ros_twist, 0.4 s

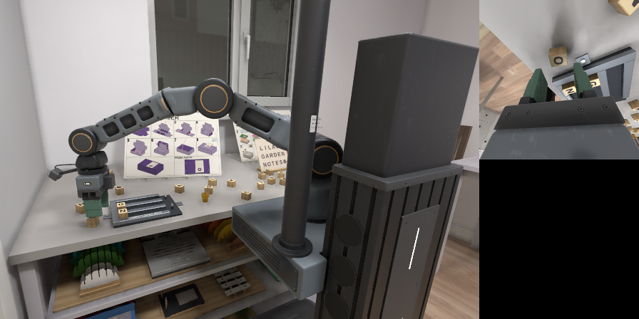R 310 542 794, -1 -1 -100, 95 -31 -1, 47. Base. Camera -454 525 1119, 85 -47 -26, -48 -88 3

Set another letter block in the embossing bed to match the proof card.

twist: {linear: {x: -0.002, y: 0.000, z: -0.010}, angular: {x: 0.00, y: 0.00, z: 0.00}}
gripper: {position: 0.047}
cmd_vel: {linear: {x: 0.000, y: 0.000}, angular: {z: 0.000}}
